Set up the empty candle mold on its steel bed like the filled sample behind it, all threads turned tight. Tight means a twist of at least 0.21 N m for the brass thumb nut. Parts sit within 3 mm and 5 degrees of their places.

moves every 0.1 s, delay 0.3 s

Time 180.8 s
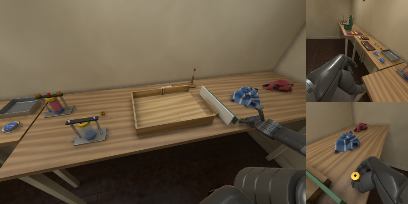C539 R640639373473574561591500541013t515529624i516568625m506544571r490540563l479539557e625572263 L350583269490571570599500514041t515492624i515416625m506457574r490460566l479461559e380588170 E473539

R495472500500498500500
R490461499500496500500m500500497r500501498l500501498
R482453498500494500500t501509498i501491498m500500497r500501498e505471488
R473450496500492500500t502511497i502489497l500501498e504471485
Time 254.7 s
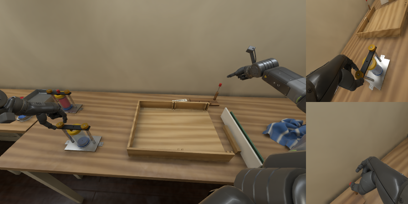C540 R621583417461570560584500554022t515521624i515572625m506543574r490540566l479539559e617554295 L392602335500600500438500422015t519473624i515431626m506456563r490457556l478458551e375567242 E473539

Lt498501500m500500506r500501507l500501503
Lt498500500i500501500m500500506l500500502
R499501498500502500500t500505500i500495500 L498494497r500501505
R498504497500504500500t501508499i501492499m500500499r500500499 L495484494r500500502l501500502
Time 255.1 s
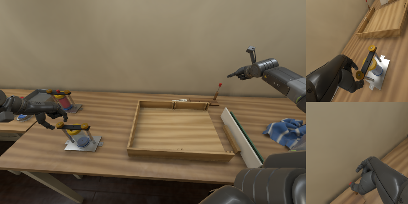C540 R621583417461570560584500554022t515521624i515572625m506543574r490540566l479539559e617554295 L392601335500600500437500422022t517479624i515427625m506456568r490459560l478460555e375567242 E473539

R496509496500508500500t500501500i500499500m500501500r499500500 L486476486r500500501
R496512496500511500500t500503499i500496499 L476472475l500500502
R495513496500512500500t501513497i501487497m500500498r500500498l500500498 L467474467l500500502
R495512496500511500500t500502500i500498500m500500501r501500500l501500500 L463477463e487489471
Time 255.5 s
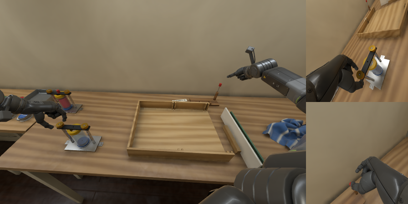C540 R621584417462570561585500552016t515525624i516569625m506543574r490540566l479539559e617554295 L391599334500600500437500422022t515479624i515427625m506457574r490460565l478460557e374566241 E473539

R496511496500509500500t501509498i501492498m500500499r500500499l500500499 L463481463e488488471
R498510497t499492502i499508502m500500502r500500502l500500501 L464483464e490490474
R499509498m500500501r500500501l500500501 L470485470
R500507499 L478488478
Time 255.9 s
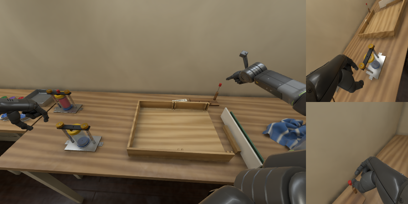C540 R620589416471570566592500540003t516533622i516560623m506543573r490540565l479539558e617554295 L380589324500600501437501422022t515479624i515427625m506457574r490460566l478460559e370562233 E473539

L488492487
hold
L498499498
hold
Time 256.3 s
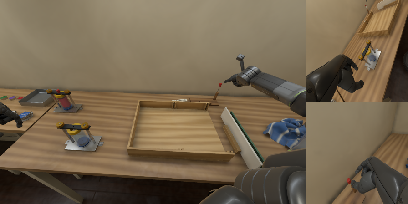C540 R620593416474570567593500535014t515527624i516567625m506544574r490540566l479539559e617554296 L369583313500600501437501422022t515479624i515427625m506457574r490460566l478460559e367559224 E473539

hold
hold
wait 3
R498506505501500499500
R495514511
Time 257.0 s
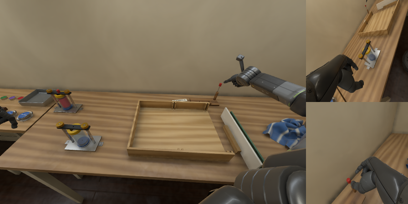C540 R620593416474570567593500536015t515526624i516567625m506544574r490540566l479539559e617554296 L367583311500600500437500422022t515479624i515427625m506457574r490460566l478460559e367558224 E473539

R493521516
R492521517
R494517514
R495511509
R497506504
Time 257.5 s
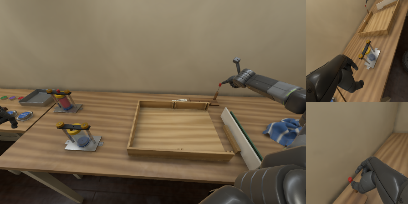C540 R618598420475570567593499536015t515526624i516567625m506544574r490540566l479539559e614553301 L367583311500600500437501422022t515479624i515427625m506457574r490460566l478460559e367558224 E473539

R498503502
hold
hold
hold
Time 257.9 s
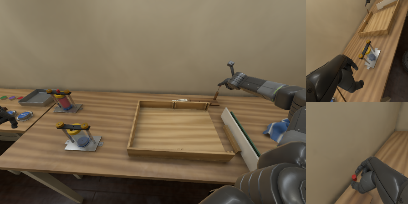C540 R617604424475570567593500536015t515526624i516567625m506544574r490540566l479539559e610553306 L368583311500600500437500422022t515479624i515427625m506457574r490460566l478460559e367558223 E473539

Rt500504500i499497500
Rt500506500i499495500
Ri500495500
Rt500505500i501494500
Rt500504500i501494500
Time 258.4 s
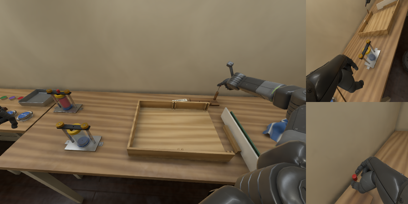C540 R617605425475570567593499536013t515527624i515566626m506544574r490540566l479539559e609553307 L368583311500600500437500422022t515479624i515427625m506457574r490460566l478460559e367558223 E473539

Rt500504500i500494500
Rt500502499i500497499
Rt501508497i501492497m500500498r500500499l500500499
Rt501513495i502488495m500500497r500500497l501500497
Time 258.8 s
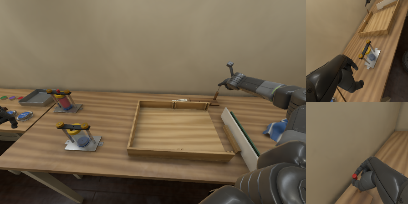C540 R617605425475570567593499536005t515532625i516560626m506544574r490540566l479539559e609553307 L368583311500600500437500422022t515479624i515427625m506457574r490460566l478460559e367558223 E473539

Rt501515495i502487495
Ri502487495m500500497r500500497
Rm500500497r500500497l500500498
R499496498t502514496m500500497l500500498
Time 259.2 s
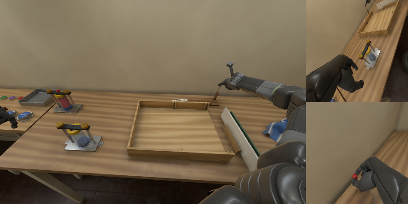C540 R617605425475570567593499536003t515533624i516559625m506544572r490540564l479539558e609553307 L368583311500600500437500422022t515479624i515427625m506457574r490460566l478460559e367558223 E473539

R499489498m500500497r500500497l500500498
R499478498m500500497r500500497l501501498
R499465499
R499454498m500500497r500501497l500501498
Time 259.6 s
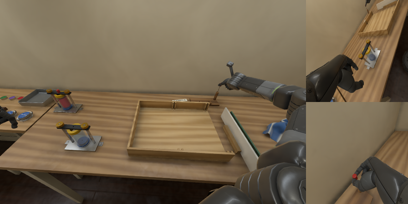C540 R617604424475570567593499536003t515533624i516559625m506544569r490540561l479539555e610553307 L368583311500600500437500422022t515479624i515427625m506457574r490460566l478460559e367558223 E473539

R495446497
R489444494500498500500
R477450489500495500500m500501498r499501499l500501499
R465458484500493500500
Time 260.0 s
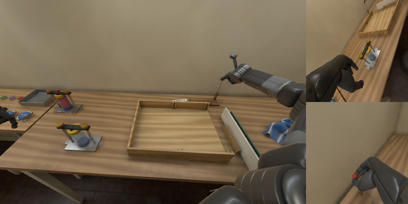C540 R616591424475570567593499536003t515533624i516559625m506544566r491541558l479540553e611551305 L367583311500600500437500422022t515479624i515427625m506457574r490460566l478460559e367558223 E473539

R455467480500491500500
R451472478500490500500m500500499r500502499
R449477477500489500500
R448479477500488500500
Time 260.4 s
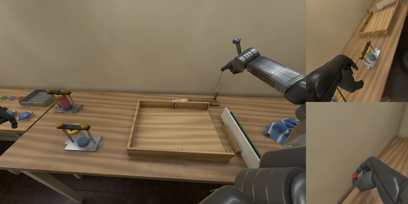C540 R609575421471570566592499540004t515533624i516559625m507545564r490542557l478541552e613550302 L367583311500600500437500422022t515479624i515427625m506457574r490460566l478460559e367558223 E473539

R447482477500488500500
R446483477500488500500
R447486477500488500500
R446486477500487501500
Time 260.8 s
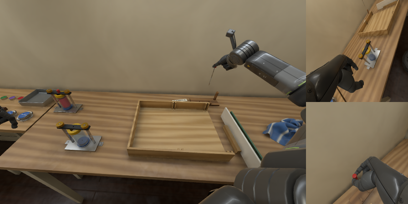C540 R587565412462570561584499554004t515533624i516559625m507545563r490543556l478541551e615551299 L368583311500600500437500422022t515479624i515427625m506457574r490460566l478460559e367558224 E473539

R446487477500486501500
R446488477500486500500e495493506
R446489477500487500500e495490507
R447490477500487500500e493489508
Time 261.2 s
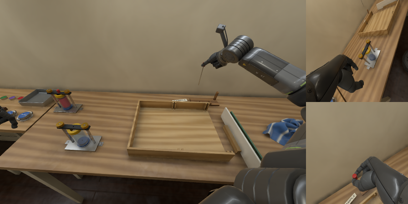C540 R566559403452570554574499567004t515533624i516559625m507545563r490543556l478541551e615551299 L368583311500600500437501422022t515479624i515427625m506457574r490460566l478460559e367558224 E473539

R446491477499486500500e492489509
R446492476499486500500
R446491476500486500500
R446492477500486500500
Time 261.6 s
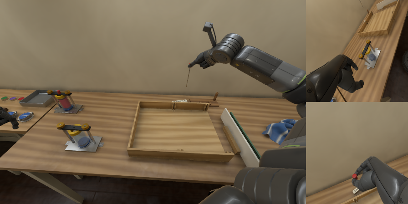C540 R548557395445570546563499577004t515533624i516559625m507545563r490543556l478541551e613549302 L367584311500600501437501422022t515479624i515427625m506457574r490460566l478460559e367559223 E473539

R446493477500486500500
R445494477500486501500
R446494477500486501500e481483516
R446495477500486500500
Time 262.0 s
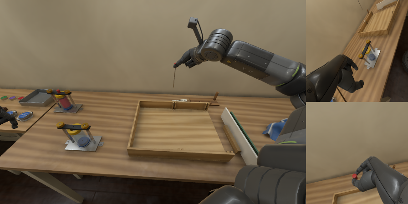C540 R527554386438570535548499588004t515533624i516559625m507545563r490543556l478541551e609543307 L368583311500600500437501422022t515479624i515427625m506457574r490460566l478460559e367558224 E473539

R446494477500486500500
R446496476500486500500
R446496477500486501500
R446497477500486500500e470484517
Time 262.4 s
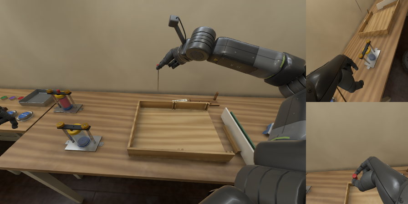C540 R503552376432570521529499596004t515533624i516559625m507545563r490543556l478541551e602537313 L368583311500600500437501422022t515479624i515427625m506457574r490460566l478460559e367558224 E473539

R446497477500486500500e467484517
R446498476500487500500e465485516
R445499476500487501500e463488516
R446500477500487501500e461490515
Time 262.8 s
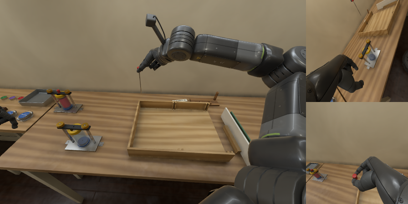C540 R482551367429570508511500599004t515533624i516559625m507545563r490543556l478541551e591532320 L368583311500600500437501422022t515479624i515427625m506457574r490460566l478460559e367558223 E473539

R446501477500487501500e459491514
R446502477500487500500e457493513
R446504477500488500500e455495511
R447504478500488500500e454497509
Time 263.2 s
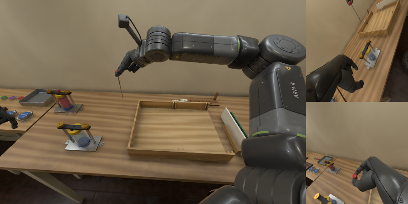C540 R463551359429570497496500600004t515533624i516559625m507545563r490543556l478541551e577526326 L368583311500600500437501422022t515479624i515427625m506457574r490460566l478460559e367558223 E473539

R446506477500488501500e453499507
R447507477500489501500
R448510477500489501500
R449513478500489500500
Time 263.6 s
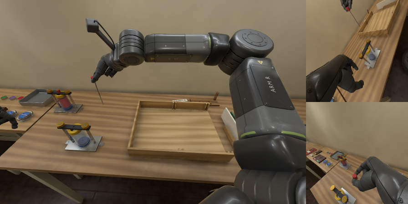C540 R440553349431570483477500597004t515533624i516559625m507545563r490543556l478541551e560524331 L368583311500600500437501422022t515479624i515427625m506457574r490460566l478460559e368558223 E473539

R450520479500490500500
R455525481501491501500
R468527486501493501500
R483525492
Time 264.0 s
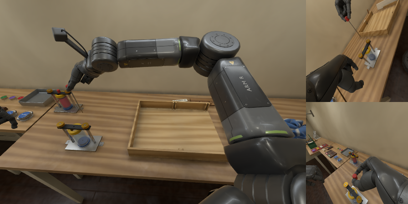C540 R421557341434570474464500593004t515533624i516559625m507545563r490543556l478541551e542525332 L368583311500600500437501422022t515479624i515427625m506457574r490460566l478460559e368558223 E473539

R495519497
R501513499500500500500e496506501
R502506499e498501500
Re498498499
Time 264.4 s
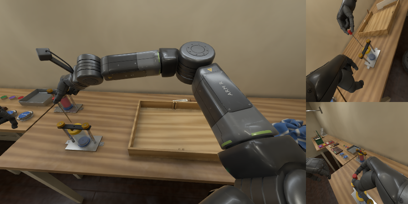C540 R407568335436570468455500589004t515533624i516559625m507545563r490543556l478541551e529531332 L368583311501600500437501422022t515479624i515427625m506457574r490460566l478460559e368558223 E473539

hold
hold
hold
hold
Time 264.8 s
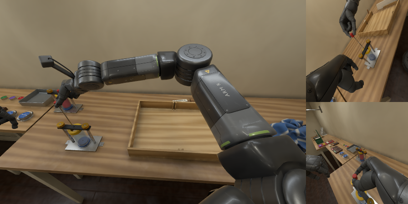C540 R407571335436570468455500589004t515533624i516559625m507545563r490543556l478541551e528533333 L368583311500600501437501422022t515479624i515427625m506457574r490460566l478460559e368558223 E473539

hold
R502499500
R502499500
R503500501
R504500501
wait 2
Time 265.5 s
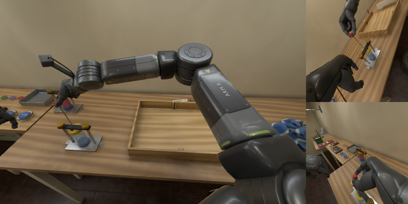C540 R407571335436570468455500589004t515533624i516559625m507545563r490543556l478541551e528532333 L368583311500600501437501422022t515479624i515427625m506457574r490460566l478460559e368558223 E473539

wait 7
R503500499500500501500
R505501498500500502500
R505503498
R503504498
